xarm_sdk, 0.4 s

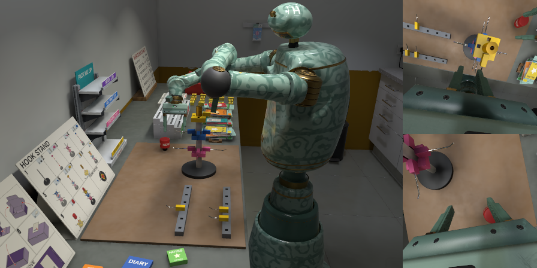R 540 -124 933, 0 43 -90, 100 1 0, 77. L 356 70 1107, 17 0 -99, -1 -100 0, 30. Base. Camera 327 1412 1549, 5 -92 -38, -100 -6 0
right.set_servo_cartesian([540.3, -123.9, 932.5, 179.8, -25.4, 90.7])
right.set_gripper_position(591)
left.set_servo_cartesian([355.7, 69.7, 1107.4, -180.0, -9.9, -0.8])
left.set_gripper_position(230)
base.move(0.0, 0.0, 0.0)

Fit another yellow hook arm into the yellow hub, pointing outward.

right.set_servo_cartesian([540.4, -123.5, 932.8, 179.8, -25.4, 90.7])
left.set_servo_cartesian([313.4, 167.2, 1068.8, -179.7, 6.3, -0.5])
base.move(0.1, 0.1, 0.0)
